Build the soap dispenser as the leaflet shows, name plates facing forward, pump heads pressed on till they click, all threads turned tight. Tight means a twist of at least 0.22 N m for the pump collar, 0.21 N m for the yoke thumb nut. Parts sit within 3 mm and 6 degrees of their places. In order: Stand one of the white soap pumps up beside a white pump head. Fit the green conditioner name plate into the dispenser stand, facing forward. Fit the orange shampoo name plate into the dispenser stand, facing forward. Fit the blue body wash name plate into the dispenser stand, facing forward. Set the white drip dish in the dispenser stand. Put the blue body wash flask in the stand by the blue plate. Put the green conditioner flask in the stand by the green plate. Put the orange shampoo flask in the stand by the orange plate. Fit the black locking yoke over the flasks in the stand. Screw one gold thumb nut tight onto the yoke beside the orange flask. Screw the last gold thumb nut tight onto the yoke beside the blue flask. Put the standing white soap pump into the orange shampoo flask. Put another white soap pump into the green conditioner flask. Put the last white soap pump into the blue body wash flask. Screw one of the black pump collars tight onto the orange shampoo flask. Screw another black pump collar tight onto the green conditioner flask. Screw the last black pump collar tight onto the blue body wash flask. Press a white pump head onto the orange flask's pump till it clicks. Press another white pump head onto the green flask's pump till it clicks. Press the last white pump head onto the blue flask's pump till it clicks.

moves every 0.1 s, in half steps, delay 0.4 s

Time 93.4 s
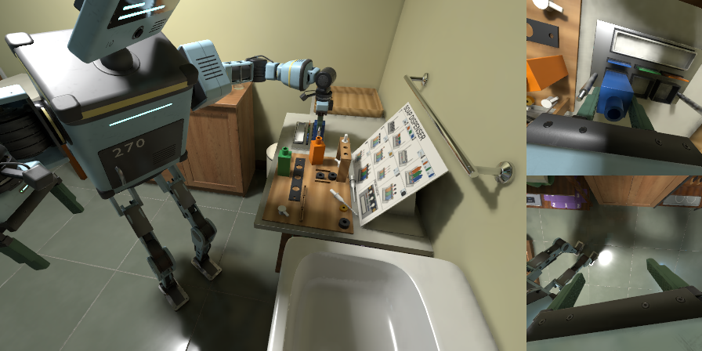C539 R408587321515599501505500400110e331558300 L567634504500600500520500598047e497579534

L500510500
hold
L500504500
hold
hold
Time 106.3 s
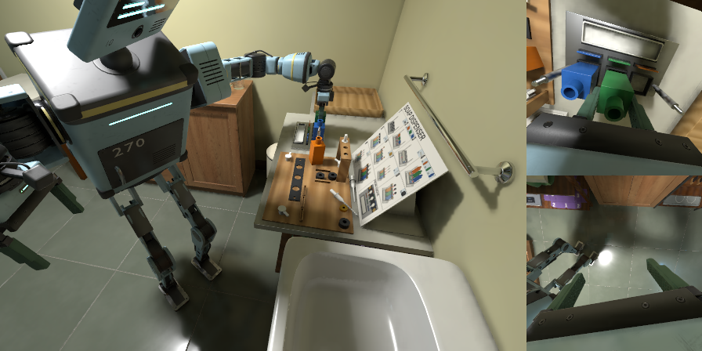C539 R408587321515599501505500400110e331558300 L571631520500600500520500598047e496574536

L500510500
L500510500
L500512500
L500512500
L500510500
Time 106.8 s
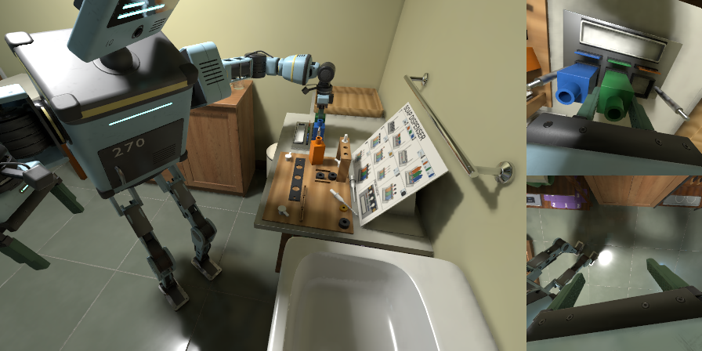C539 R408587321515599501505500400110e331558300 L571634520500600499520501598047e496574536

L500510500
L500510500
L500506500
hold
hold
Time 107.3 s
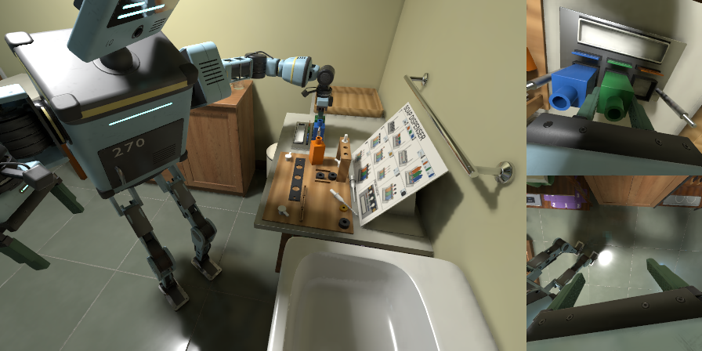C539 R408587321515599501505500400110e331558300 L571637520500600499520501598047e496575535

L500500500
hold
hold
hold
L500500500500500500513
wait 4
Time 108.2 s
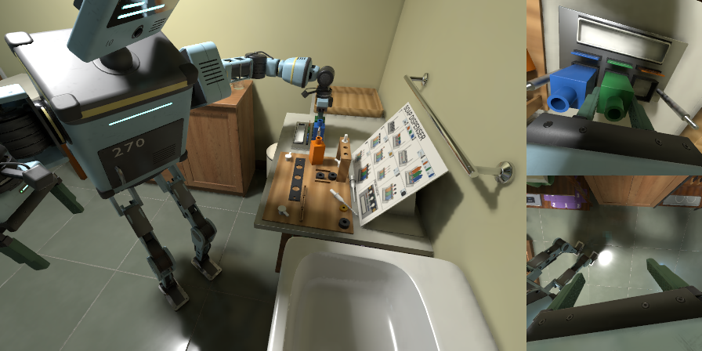C539 R408587321515599501505500400110e331558300 L571637520500600499520501598057e496575535

L500496500
L500484500
L500462500
L500442497500502500500
L497430489501506501500
L494432472501518501500
L489450445500536500500
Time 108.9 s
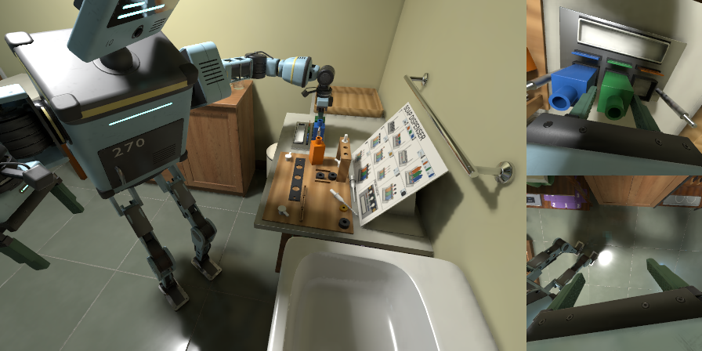C539 R408587321515599501505500400110e331558300 L571634520500600499520501598060e496575536

L483472420500554500503
L478490401500566500500e513488493
L476498392500572500500e520482488
L475502387500576500500
L478502387500576500500
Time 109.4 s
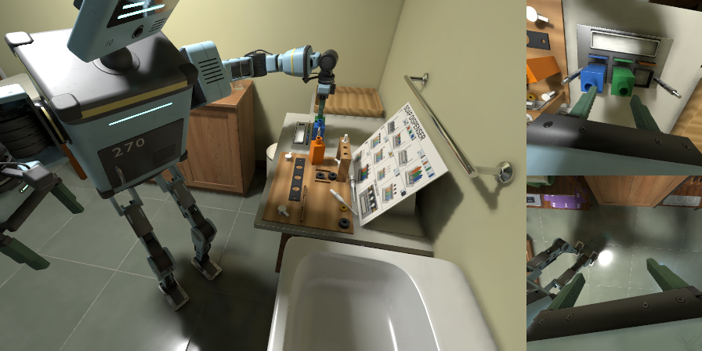C539 R408587321515599501505500400110e331558300 L569618511500600500540501592061e497574535

L476502392499572501500
L478504404499564501503
L483510425500550500500
L489510451500532500500
L495508479499516501500
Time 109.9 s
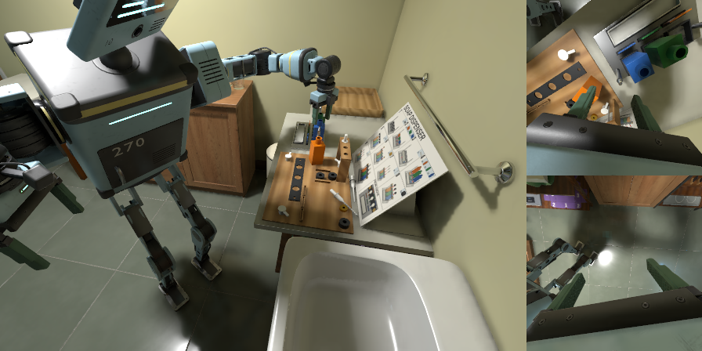C539 R408587321515599501505500400110e331558300 L563618482500600500589499545063e505569529

L500504494
L500502500
hold
hold
hold
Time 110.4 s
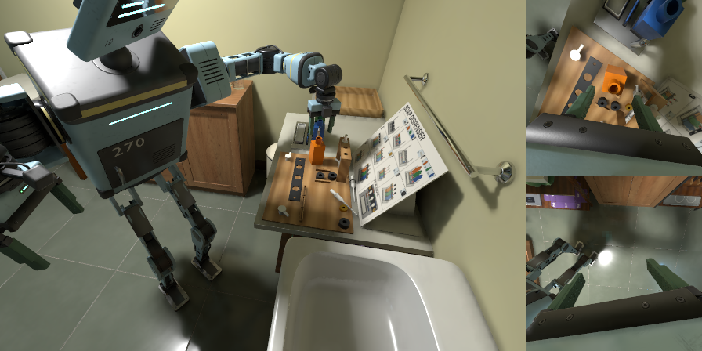C539 R408587321515599501505500400110e330558300 L560619467500600500599500513066e510566525

hold
L500506500
L500516500
L499532501
L500544503
L500552503
L500552500
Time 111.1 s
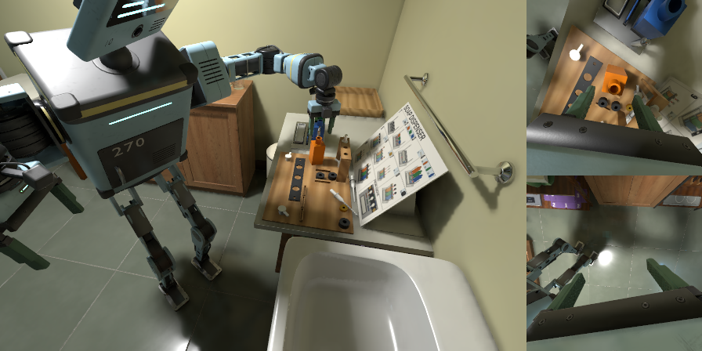C539 R408587321515599501505500400110e330558300 L560621467500600500599500513066e510567525

L499546499
L500536500
L500524500
L500512500
hold
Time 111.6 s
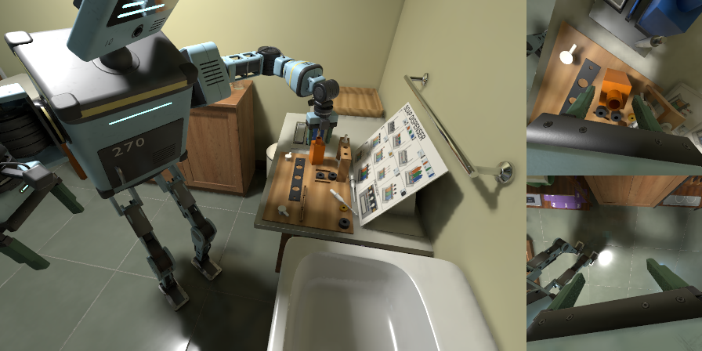C539 R408587321515599501505500400110e330558300 L560634468500600500599500513066e510567524

hold
L500500500500500500477
hold
hold
hold
hold
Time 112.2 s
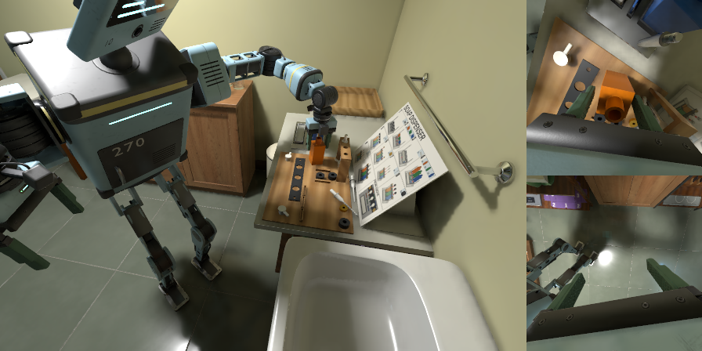C539 R408587321515599501505500400110e330558300 L560638468500600500599500513066e511567524

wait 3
L500498500
L500492500
L502474504
L502456510
L503430520
L508408530
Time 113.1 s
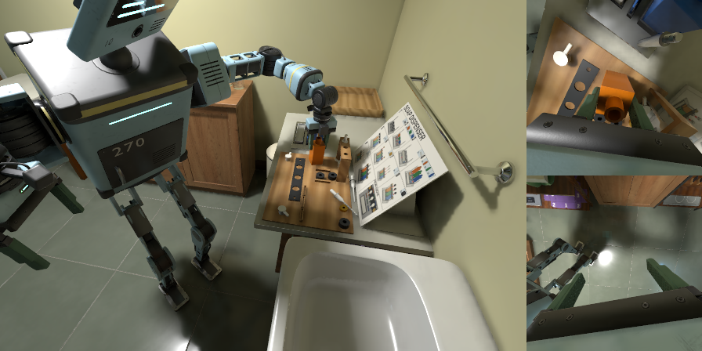C539 R408587321515599501505500400110e330558300 L560637468500600500599500513048e510567524

L509394534
L509388537503500500500
L511386538e503488500
L511394538e507484498
L508418535
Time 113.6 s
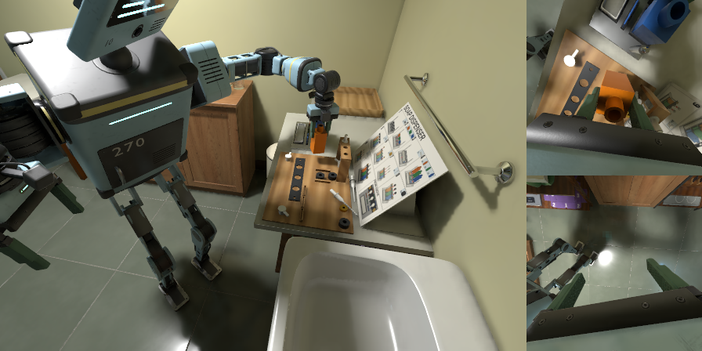C539 R408587321515599501505500400110e330558300 L561620473500600499599500513048e507569528

L506446531
L509458528500502500500
Re501500499 L509470537500504500500e496490504
L514490563500510500500
Re501500499 L519512590501516499500e475506523
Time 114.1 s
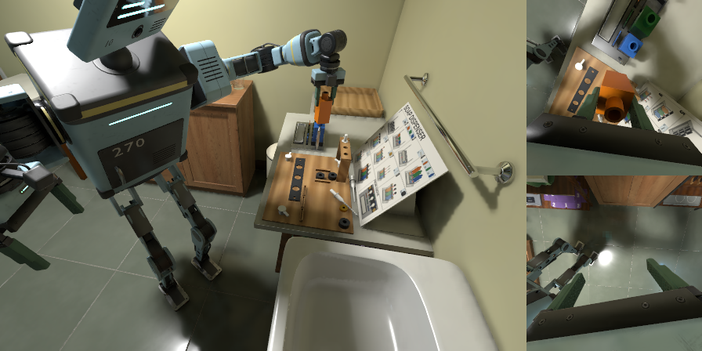C539 R408587321515599501505500400110e331558300 L563593483500600500599500513048e508566527

L522530604500518500500e472512526
L525538610501520501500e474510522
L525540610501520499500
L524540606501520499500
L522546604501520499500
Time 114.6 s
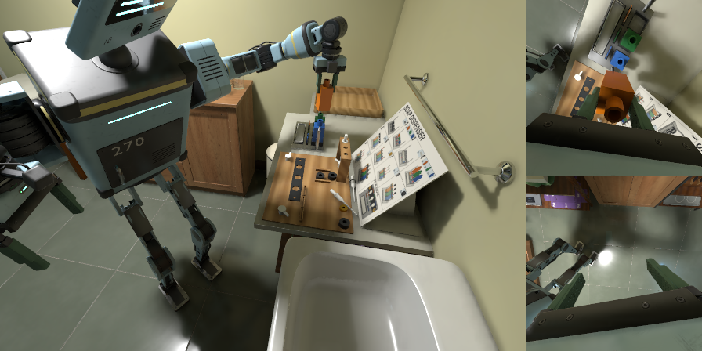C539 R408587321515599501505500400110e331558300 L567590500500600499600500503048e503567531

L521550591501518499500
L514560569501514499500
L509570542503508500500
L505580518
L502580504500502500500
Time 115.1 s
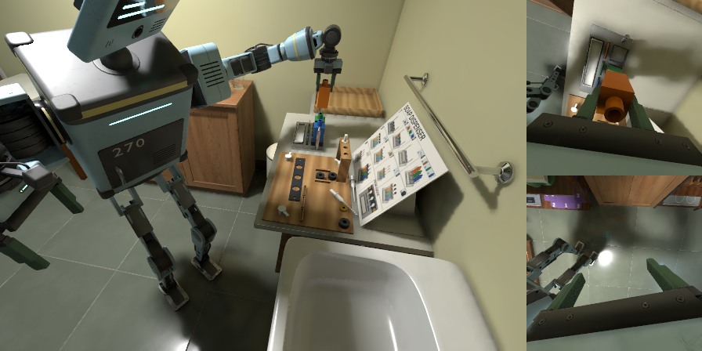C539 R408586321515599501505500400110e331559300 L572602529499600499599501485048e499569534

L501572499e492504503
L500560500499500499500e497498503
L500538500e496502502
Re499492501 L500518500
hold
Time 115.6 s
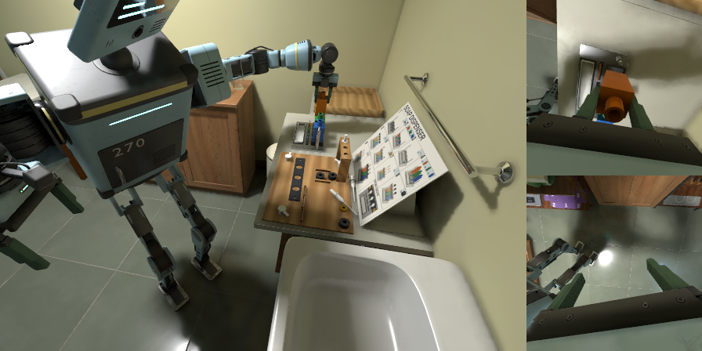C539 R408587321515599501505500400110e331558300 L574623537499600500598501479048e498571535

hold
hold
hold
hold
L499500499
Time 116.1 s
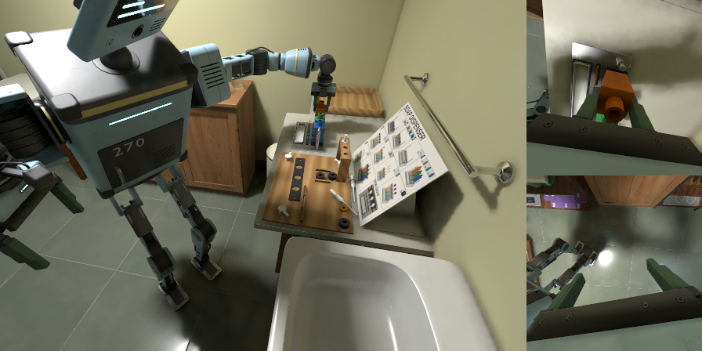C539 R408586321515599501505500400110e331557300 L574630537500600500598500480048e498571535

L499504499
L499506501499500501500
L499508501
L500510500
L501510499
L501508499
L500510500
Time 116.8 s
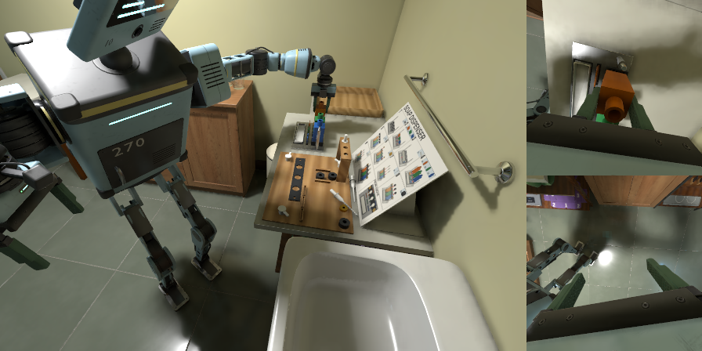C539 R408587321515599501505500400110e330558300 L574631537499600499598501480048e498571535

L499510501
L499510501
L500510500
L500510500
L500510500
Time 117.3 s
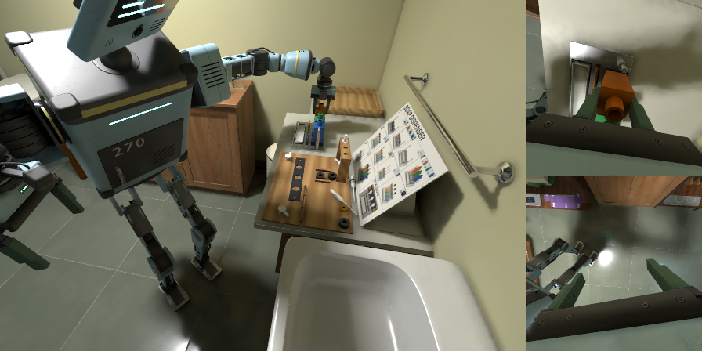C539 R408587321515599501505500400110e330558300 L574633537499600499598500480048e498571535

L500510500
L500510500
L499508499
L499506499
hold
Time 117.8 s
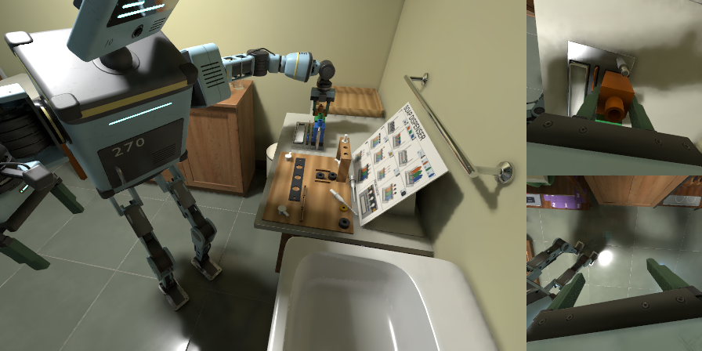C539 R408587321515599501505500400110e330558300 L574636537499600499598500480048e498571534

L499504501
hold
hold
L500500500
hold
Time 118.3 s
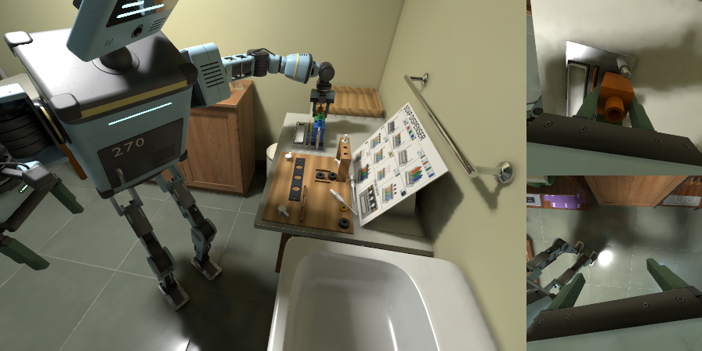C539 R408587321515599501505500400110e330558300 L574637537500600499598500480048e499572534

hold
hold
L500500500500500500512
hold
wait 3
L500496500
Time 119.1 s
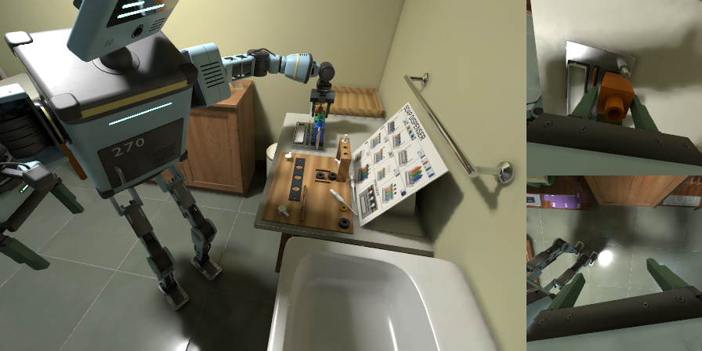C539 R408587321515599501505500400110e330558300 L574638537499600499598500480060e499572534

L500488500
L499466499
L498442496
L494422486
L488416472
L480430448e489492509
L471454426500500500497
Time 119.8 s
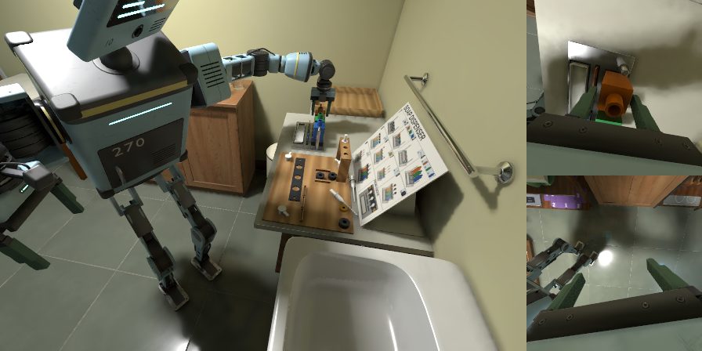C539 R408587321515599501505500400110e331558300 L574632536499600499598500480060e498571535

L462484406
L458508393499500501496
L456520389
L455522388
L453522387e511492494
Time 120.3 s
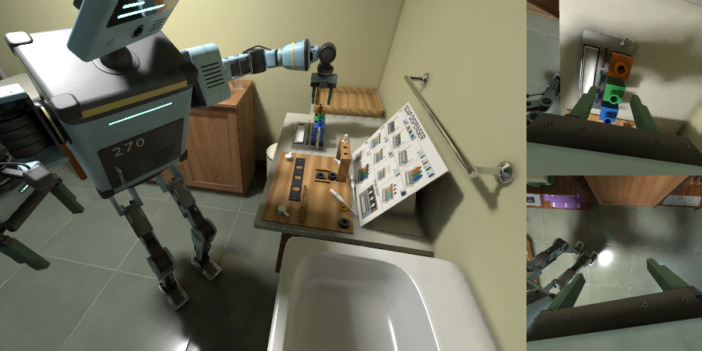C539 R408587321515599501505500400110e331558300 L569615523500600499598500480057e494571537

L455524385499500499496
L455524385
L455522385499500501500
L453522387
L455524388499500501497
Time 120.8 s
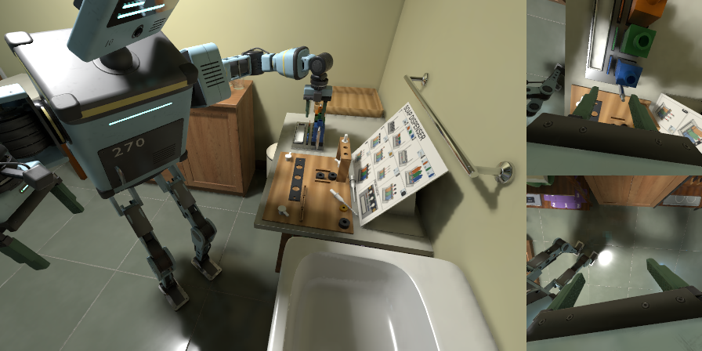C539 R408586321515599501505500400110e331558300 L557619493500600500598500480051e496571536

L459530398
L464540413
L472554434499500501500
L479566450
L485568464
